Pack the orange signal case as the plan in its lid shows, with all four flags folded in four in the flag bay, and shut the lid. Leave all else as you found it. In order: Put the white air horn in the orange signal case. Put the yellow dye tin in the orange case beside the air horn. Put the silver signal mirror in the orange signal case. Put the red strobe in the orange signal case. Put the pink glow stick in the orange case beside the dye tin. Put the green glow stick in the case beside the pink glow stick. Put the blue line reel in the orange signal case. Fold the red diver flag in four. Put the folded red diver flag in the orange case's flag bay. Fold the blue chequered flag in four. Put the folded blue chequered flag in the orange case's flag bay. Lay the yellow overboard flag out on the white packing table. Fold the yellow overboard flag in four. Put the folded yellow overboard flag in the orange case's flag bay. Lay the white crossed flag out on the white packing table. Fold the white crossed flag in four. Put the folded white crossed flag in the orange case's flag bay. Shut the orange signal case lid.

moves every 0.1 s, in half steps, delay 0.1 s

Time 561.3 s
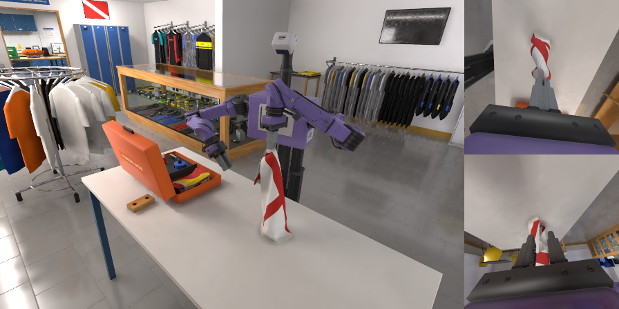C524 R499638523553576464556500583026e446607623 L541596486498600494431494428002e615582486

R487500513500506500500 L481500507 B500500504
R488500512 L482500506500504500500 B500500503
R492500510e501502513 L486500504
R493500509500502500500 L490500503500504500500
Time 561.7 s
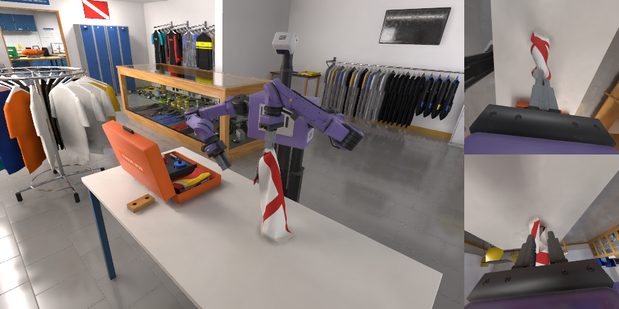C524 R498638524553576463557500582026e445605624 L539596487498600494430494429002e613582487

L492500502
R496500505
hold
R498500501
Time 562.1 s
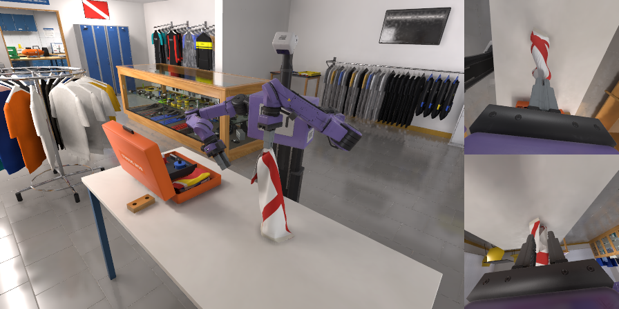C524 R497638525553576463558500582026e445606626 L538596487497600494429494430002e612582487

hold
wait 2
R501500502
R503502501
R506506499499502498500 L500496500498500501500
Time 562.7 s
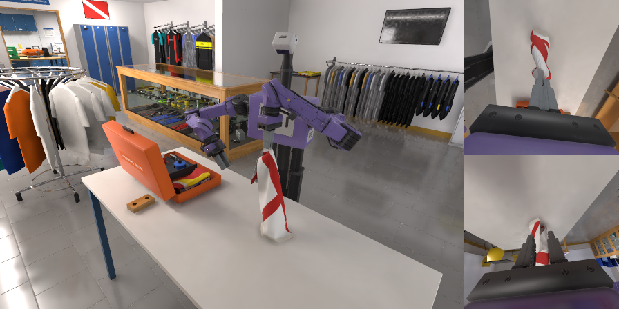C524 R497638525553576463558500582026e445606626 L538596487497600494429494430002e612582487

R514512492498504497503 L500494500497498502500
R525520483494508494500 L498488501494496506500
R537530476493512492500 L499482503492494507500e507488500
R550540466491518489500 L499476503490492511500e512484500
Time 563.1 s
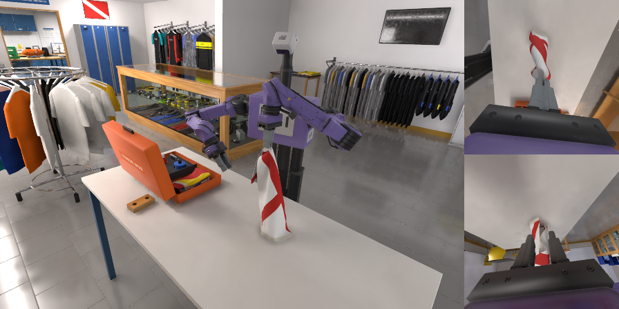C524 R499640524553575460560500580029e446607626 L537595487496600492429491430002e612582487

R558548461490520487504 L499472503488490512500
R564552458488522488500 L498470504488490512500
R565554460487522486500e524552481 L497470502486490513500
R564552458487522486500e527556482 L497470502486490513500e510486501
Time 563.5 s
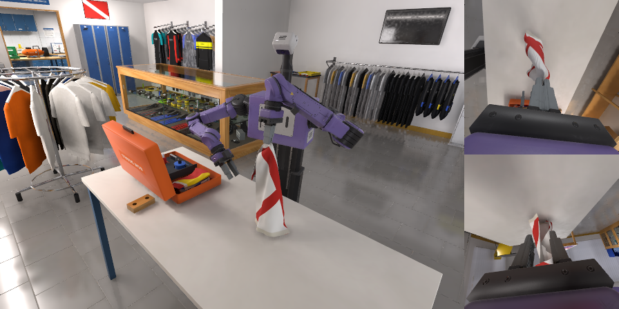C524 R508648517553569451568500574033e447612623 L537591488491599486434483427002e614580487

R562552459486524488504e532560484 L498470501488490514500e512486500
R559550458486524488500e534560483 L499472503488490512500e513482502
R557550459484524489500e538562485 L499474503490492511500e512484500
R556550460484522489500e543566486 L499480503491494508500e510484501
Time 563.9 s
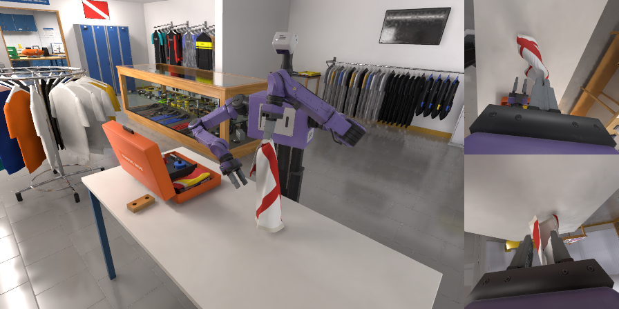C524 R517656511551562440576500565037e452621620 L537586488485596478439474425002e615578487

R554548461484522489500e549568490 L498486501494496506500e508486502
R549544464487520489500e553566492
R542538469488520491503
R531530475491516493500
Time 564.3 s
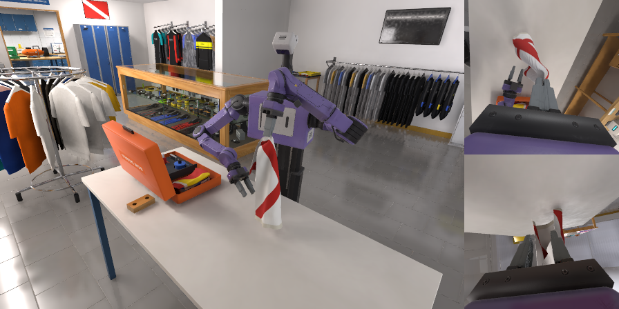C524 R525663505547554430583500556037e459631617 L536584488482595475442469425002e616575487

R522522482493512495500
hold
hold
hold
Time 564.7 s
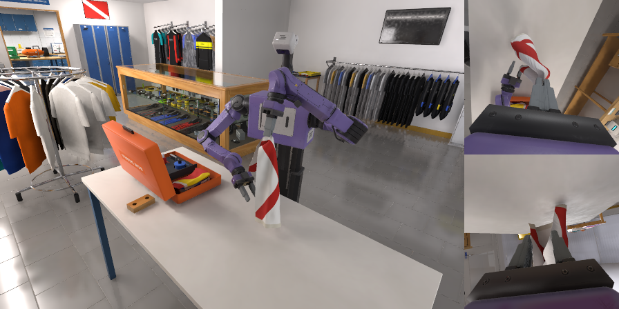C524 R529666502544550425586500551040e465637617 L537584488482595475442469425002e617575487

hold
R502500499
hold
hold
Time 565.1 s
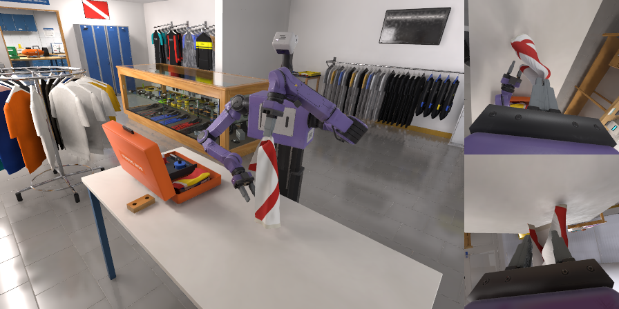C524 R529666502544550425586500551040e465638617 L537584488482595475442469425002e617575487

hold
hold
hold
hold
